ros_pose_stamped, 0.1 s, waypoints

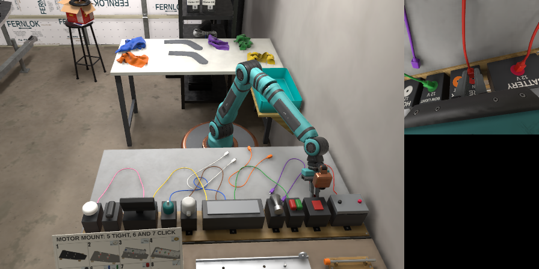R 825 442 58, 55 6 -84, -13 99 0, 13. Camera 1807 1 1209, -76 -6 -65, -9 100 1
pose: {position: {x: 0.8250, y: 0.4416, z: 0.0583}, orientation: {x: -0.061, y: 0.956, z: 0.016, w: 0.286}}
gripper: {position: 0.0131}

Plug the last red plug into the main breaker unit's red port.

pose: {position: {x: 0.8306, y: 0.4409, z: 0.0567}, orientation: {x: -0.061, y: 0.956, z: 0.016, w: 0.286}}
gripper: {position: 0.0001}
